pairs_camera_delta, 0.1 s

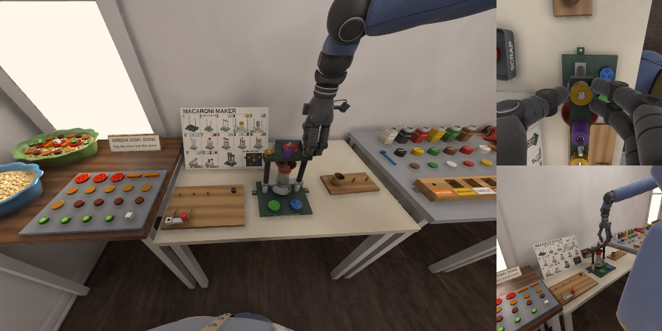R 214 -66 585, 0 74 67, 1 67 -74, 29, tips 0 -26 176, 15 25 178, -15 25 178. Head 8 42. Camera 587, 0 -74 -67

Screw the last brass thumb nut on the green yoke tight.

position x=-2 y=-1 z=+0 rotation rx=+0.4 ry=-18.6 rz=-16.7 grip=+2 thumb thumb_x=+0 thumb_y=+0 thumb_z=+0 index index_x=+0 index_y=+1 index_z=+0 middle middle_x=+0 middle_y=+1 middle_z=+0
